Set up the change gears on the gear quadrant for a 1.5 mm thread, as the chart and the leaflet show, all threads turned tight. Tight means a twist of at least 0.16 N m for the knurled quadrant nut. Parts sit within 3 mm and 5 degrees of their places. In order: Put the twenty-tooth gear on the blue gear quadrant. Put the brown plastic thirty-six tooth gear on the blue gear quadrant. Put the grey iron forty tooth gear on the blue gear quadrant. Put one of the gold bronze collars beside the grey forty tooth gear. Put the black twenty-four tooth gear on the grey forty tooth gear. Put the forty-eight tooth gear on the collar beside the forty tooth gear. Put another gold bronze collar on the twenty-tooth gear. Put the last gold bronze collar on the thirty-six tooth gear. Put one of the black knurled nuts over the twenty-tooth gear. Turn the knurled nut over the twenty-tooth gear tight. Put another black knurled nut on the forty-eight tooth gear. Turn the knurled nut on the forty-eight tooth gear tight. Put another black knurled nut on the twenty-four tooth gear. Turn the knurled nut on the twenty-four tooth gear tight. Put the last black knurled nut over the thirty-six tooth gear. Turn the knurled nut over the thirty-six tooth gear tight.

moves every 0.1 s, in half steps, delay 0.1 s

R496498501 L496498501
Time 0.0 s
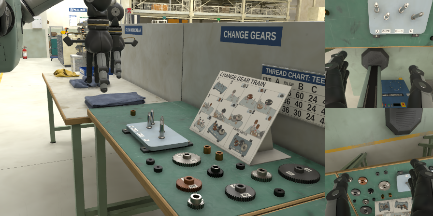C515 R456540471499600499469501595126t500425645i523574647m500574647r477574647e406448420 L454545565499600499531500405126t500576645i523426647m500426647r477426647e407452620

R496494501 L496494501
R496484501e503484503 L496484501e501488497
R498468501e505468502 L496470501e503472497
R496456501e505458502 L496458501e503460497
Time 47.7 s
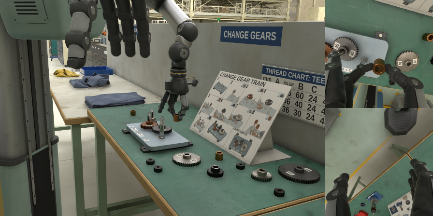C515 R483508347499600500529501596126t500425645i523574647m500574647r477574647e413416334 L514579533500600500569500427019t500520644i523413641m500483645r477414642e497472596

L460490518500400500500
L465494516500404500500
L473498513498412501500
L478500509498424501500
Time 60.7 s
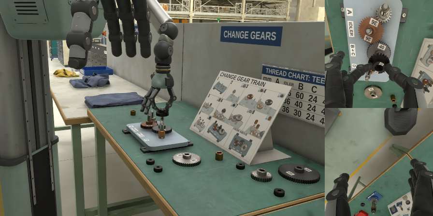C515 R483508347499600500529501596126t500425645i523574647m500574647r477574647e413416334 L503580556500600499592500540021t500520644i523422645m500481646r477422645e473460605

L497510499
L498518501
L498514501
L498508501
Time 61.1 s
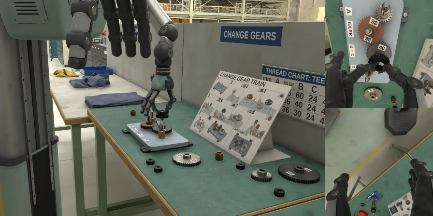C515 R483508347499600500529501596126t500425645i523574647m500574647r477574647e413416334 L503583556500600499591500540021t500520644i523422645m500481646r477422645e475461605

L497506499
L497506499
L497506499
L498504501
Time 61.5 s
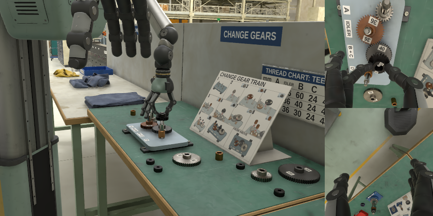C515 R483508347499600500529501596126t500425645i523574647m500574647r477574647e413416334 L503585556500600499592500540021t500520644i523422645m500481646r477422645e476462604

hold
hold
hold
L497498499502500499500
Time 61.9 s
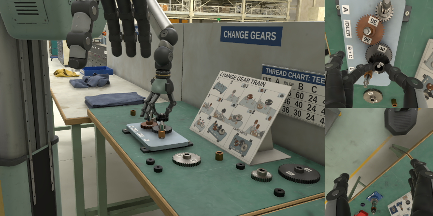C515 R483508347499600500529501596126t500425645i523574647m500574647r477574647e413416334 L503586556500600499592500540021t500520644i523422645m500481646r477422645e476462604

L497500499502502499500
L498512501500512500500
L499524503500522500500
L501522502500516500500
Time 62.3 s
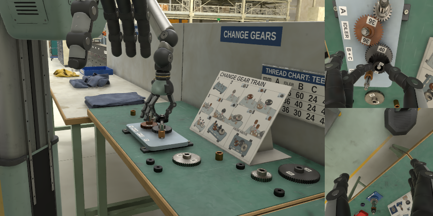C515 R483508347499600500529501596126t500425645i523574647m500574647r477574647e413416334 L503589556500600500595500532021t500520644i523422645m500481646r477422645e479464604

L500512500500506500500
L498506501
L498504501
hold
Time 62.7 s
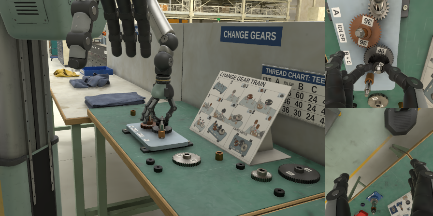C515 R483508347499600500529501596126t500425645i523574647m500574647r477574647e413416334 L503591556500600500595500530021t500520644i523422645m500481646r477422645e480465604

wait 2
Lt500489496m500517493
L498500501t500501500m500501500
L498498501m500499500
L498494501t500501500
L498478501
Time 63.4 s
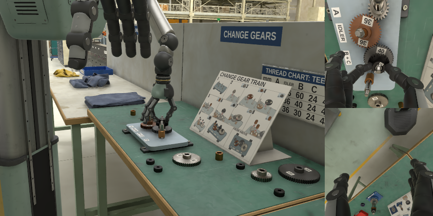C515 R483508347499600500529501596126t500425645i523574647m500574647r477574647e413416334 L503591556500600500595500530025t500522645i523422645m500479646r477422645e480465604

L499458498t500501500m500500499
L503440486t500505500i500498499m500496500r500498499
L507436469t500509500i500487493m500492500r500488494
L521462433i500486492m500492500r500483491
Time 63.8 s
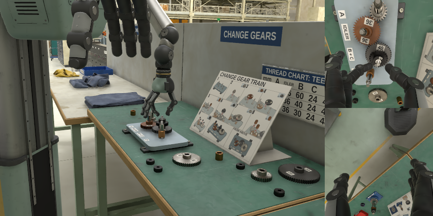C515 R483508347499600500529501596126t500425645i523574647m500574647r477574647e413416334 L504579553500600500595500530032t500526645i523419644m500476646r477419643e476461605

L534492398t500506500i500486492m500494500
L542518380i500489492r500488491
L542534380i500490492e635578422
L538542381i500492493
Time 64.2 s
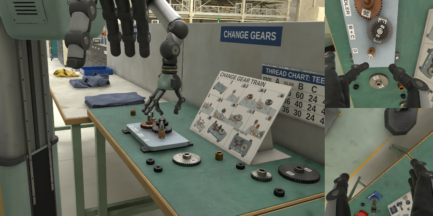C515 R484508347499600500529501596126t500425645i523574647m500574647r477574647e414416334 L512580533500600500595500530043t500531645i523404635m500471646r477404635e501476594

L535542384r500497498
L527540396
L524536410r500496497
L520530432r500495496
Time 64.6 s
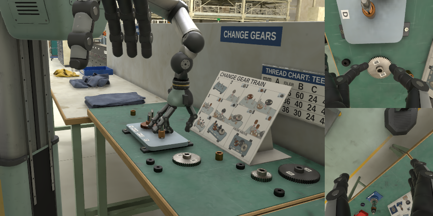C515 R484508347499600500529501596126t500425645i523574647m500574647r477574647e413416334 L520590509500600500595500530043t500531645i523398629m500470646r477402633e520489573

L517524446
L512516465
L506508483
L501502493
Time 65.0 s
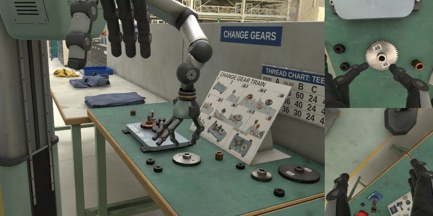C515 R484508346499600500529501596126t500425645i523574647m500574647r477574647e413416334 L523595498499600500595500530043t500531645i523398629m500470646r477398630e524494565

hold
hold
hold
L500514506
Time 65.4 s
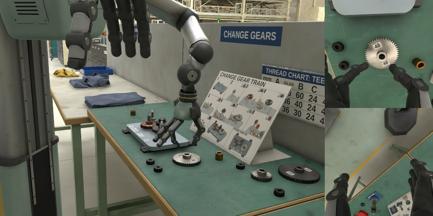C515 R483508347499600500529501596126t500425645i523574647m500574647r477574647e413416334 L523595497500600500595500530043t500531645i523398629m500470646r477398629e524494564

L503528512
L503534514e497506499
L503534512t500499500m500501500
L502528506t500495500m500504500
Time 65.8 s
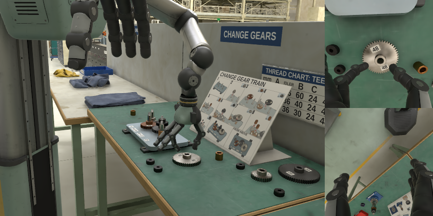C515 R483508347499600500529500596126t500425645i523574647m500574647r477574647e413416334 L524601499500600500595500530043t500531645i523398629m500470646r477397629e524495565

L497524503t500492500m500508500
L498516501t500489500m500510500
L498510501t500497499m500504499
L498504501t500487496i500503503m500519494r500503502
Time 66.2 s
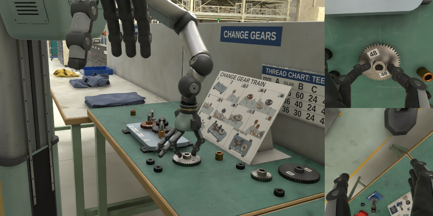C515 R483508347499600500529501596126t500425645i523574647m500574647r477574647e413416334 L525606500500600500595500530028t500524645i523398629m500478646r477397629e523497564

Lt500498500i500499500m500501500r500500499
Lt500498500m500502500r500499499
Lt500487495i500503502m500520492r500502502
L498498501t500475489i500505504m500537480r500504503
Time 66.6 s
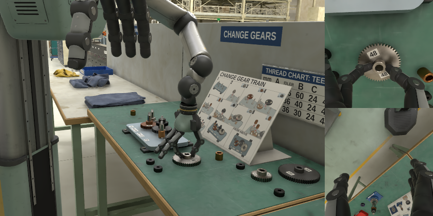C515 R483508347499600500529500596126t500425645i523574647m500574647r477574647e413416334 L525606499500600500595500530024t500522644i523398630m500480646r477398629e523497564

L497486503t500470485i500507505m500542474r500506505
L495468509i500505504r500506505
L489450520t500469485i500503502m500542474r500506505
L479436534500498500500i500502501r500507505
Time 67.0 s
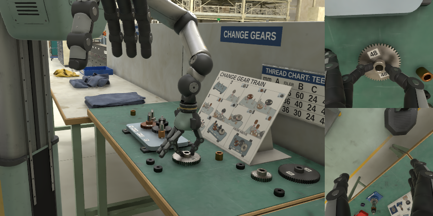C515 R484508347499600500529501596126t500425645i523574647m500574647r477574647e413416334 L524602501500600500595500530021t500521644i523409639m500482645r477404635e522495567

L471428551500496500500t500470485r500507504
L464424562500494500500i500504502m500543472r500507504
L459426568500494500500t500472486i500505503m500543473r500507504
L458428573500494500500i500506503m500542474r500507504
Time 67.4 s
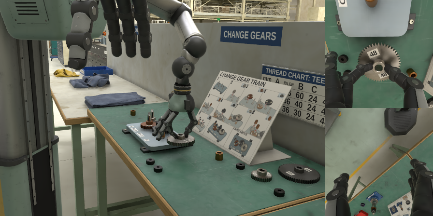C515 R483508347499600500529500596126t500425645i523574647m500574647r477574647e413416334 L517587512500600500594500533021t500520644i523412640m500481646r477413640e514484581

L456432578500494500500i500505503r500507504
L454440579500494500500t500473487i500504502r500507503
L456456574500494500500i500504502m500541475
L461478565501494502500
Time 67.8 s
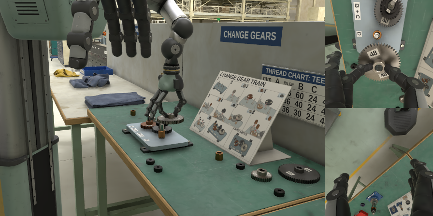C515 R483508347499600500529501596126t500425645i523574647m500574647r477574647e413416334 L508574529501600500593500538021t500520644i523418643m500481646r477421644e495472597

L473506545501496502500
L483526526
L492526512i500502501
L498514505
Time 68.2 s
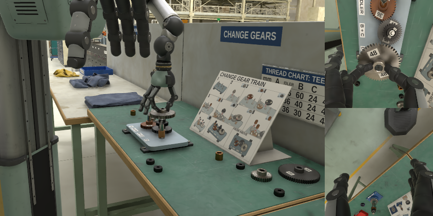C515 R483508347499600500529501596126t500425645i523574647m500574647r477574647e413416334 L503577538500600500592500540021t500520644i523420644m500481646r477423645e488469600

L498504501
hold
hold
hold
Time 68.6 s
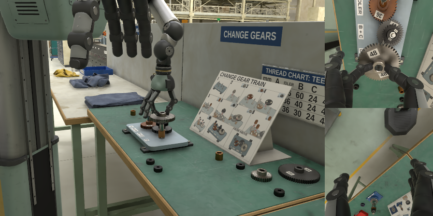C515 R484508347499600500529501596126t500425645i523574647m500574647r477574647e413416334 L503579538500600500592500540021t500520644i523422645m500481646r477423645e488469600

hold
hold
L499494498
L499494496
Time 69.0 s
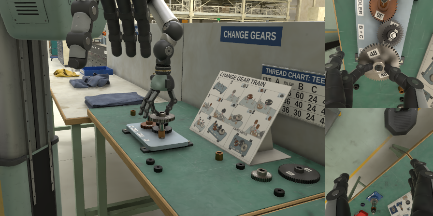C515 R484508347499600500529501596126t500425645i523574647m500574647r477574647e413416334 L503579538500600500592500540021t500520644i523422645m500481646r477423645e489469600

hold
hold
hold
L496500501
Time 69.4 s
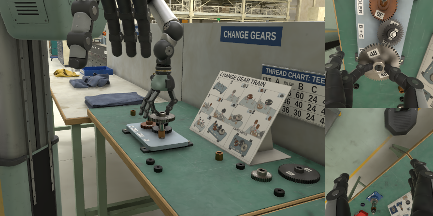C515 R483508347499600500529501596126t500425645i523574647m500574647r477574647e413416334 L503579538500600500592500540021t500520644i523422645m500481646r477423645e489470600

L496508501
L496514501
L496516501
L496512501
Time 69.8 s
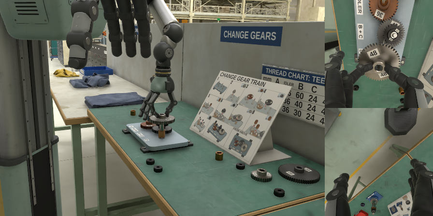C515 R483508347499600500529501596126t500425645i523574647m500574647r477574647e413416334 L503582538500600500592500540021t500520644i523422645m500481646r477423645e490471600

L497506499
L497502499
L497502499
L497502499
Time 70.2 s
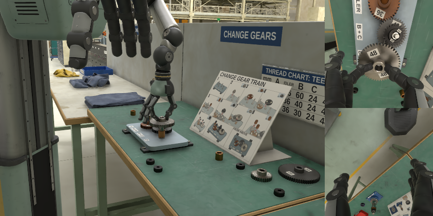C515 R484508347499600500529501596126t500425645i523574647m500574647r477574647e413416334 L503585538500600500592500540021t500520644i523422645m500481646r477423645e490472599

L497502499
hold
hold
hold
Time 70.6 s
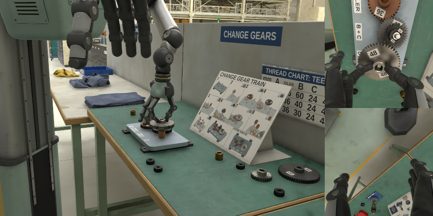C515 R484508347499600500529501596126t500425645i523574647m500574647r477574647e413416334 L503586538500600500592500540021t500520644i523422645m500481646r477423645e491472599

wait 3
L496494500
hold
hold
L496502501
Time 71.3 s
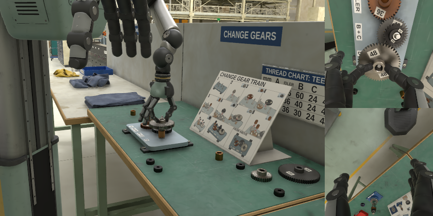C515 R484508347499600500529501596126t500425645i523574647m500574647r477574647e413416334 L503586538500600500592500540021t500520644i523422645m500481646r477423645e491472599

L496508501500502500500
L497508499
L497506499
L496504500
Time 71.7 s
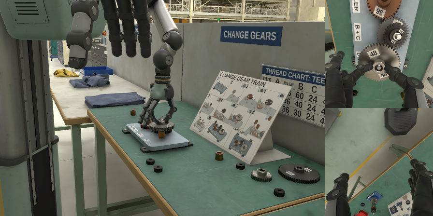C515 R484508347499600500529501596126t500425645i523574647m500574647r477574647e413416334 L503588538500600500592500539021t500520644i523422645m500481646r477423645e492473599

L496504500
L496504500
L496504500
L496502500
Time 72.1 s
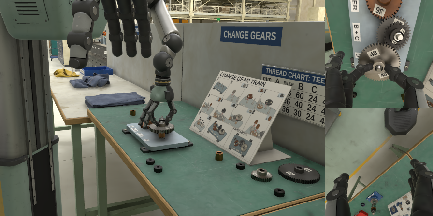C515 R484508347499600500529501596126t500425645i523574647m500574647r477574647e413416334 L503590538500600500592500539021t500520644i523422645m500481646r477423645e492474598

L496500500
hold
hold
L496500500t500480492m500533483
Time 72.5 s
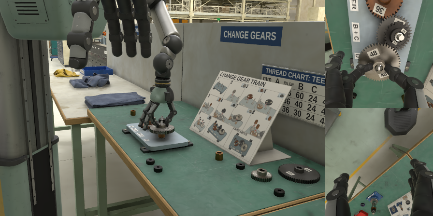C515 R484508347499600500529501596126t500425645i523574647m500574647r477574647e413416334 L503591538500600500592500539021t500520644i523422645m500482646r477423645e492474598

L496498500t500493498m500512496
L496496500t500501500m500500501
L498492501m500499500
L498478501
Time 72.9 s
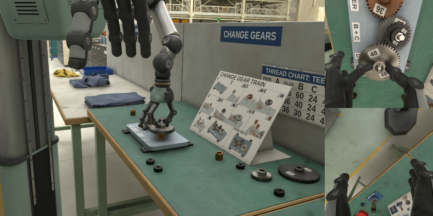C515 R483508347499600500529501596126t500425645i523574647m500574647r477574647e413416334 L503590538500600500592500539024t500523645i523422645m500481646r477423645e492474598

L496462501t500500499m500499499
L494446511t500502500i500497499m500496500r500497499
L490438528t500508500i500487492m500492500r500486493
L478452563t500508501i500486492m500491501r500483491
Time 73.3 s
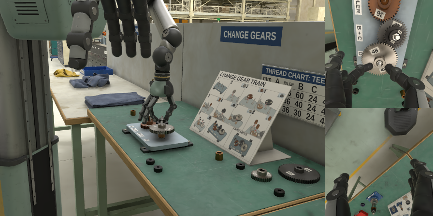C515 R484508347499600500529501596126t500425645i523574647m500574647r477574647e413416334 L502581540500600500592500539027t500523644i523420645m500478646r477421644e485468602

L467470595t500507501i500487491r500484490e383430532
L459488613i500487491r500488491
L459500613i500490492r500491493
L459508618i500493494r500494495
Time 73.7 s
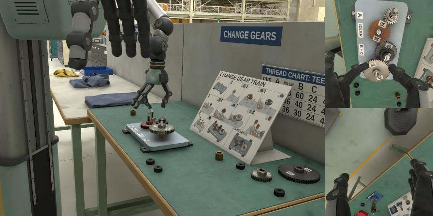C515 R483508347499600500529501596126t500425645i523574647m500574647r477574647e413416334 L494576563500600500592500539042t500530645i523400632m500471647r477401632e461453606

L462512614t500501500e422456495
L462514614
L460516615i500498498r500497498
L457518614i500495496
